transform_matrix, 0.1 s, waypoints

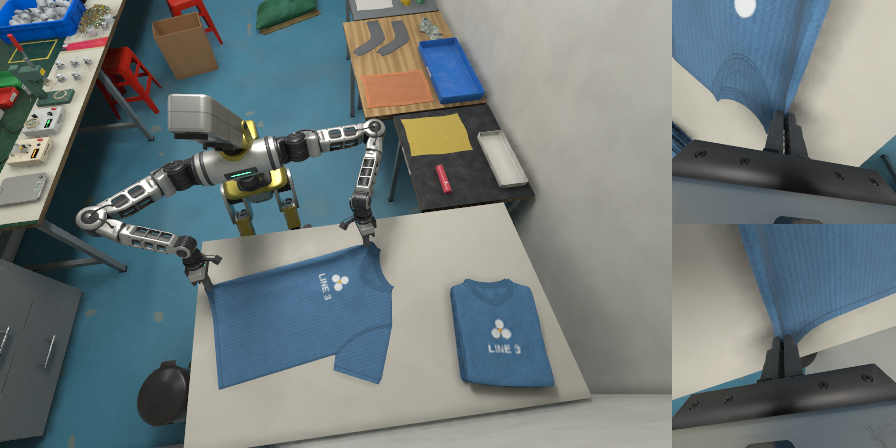R 402 -235 841, 39 0 -92, 92 0 39, 4. L 400 391 839, 39 0 -92, -92 0 -39, 4. Base. Camera 894 181 1981, -47 9 -88, 27 96 -4
right matrix: 0.001 0.920 0.391 0.402 1.000 0.001 -0.003 -0.235 -0.003 0.391 -0.920 0.841; gripper: 0.004
left matrix: 0.005 -0.921 0.390 0.400 -1.000 -0.005 0.003 0.391 0.000 -0.390 -0.921 0.839; gripper: 0.004
base: 0.000 0.000 0.000

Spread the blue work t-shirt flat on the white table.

right matrix: -0.006 0.908 0.418 0.362 1.000 0.003 0.008 -0.236 0.006 0.418 -0.908 0.819; gripper: 0.000
left matrix: 0.007 -0.910 0.414 0.360 -1.000 -0.005 0.007 0.391 -0.004 -0.414 -0.910 0.818; gripper: 0.006
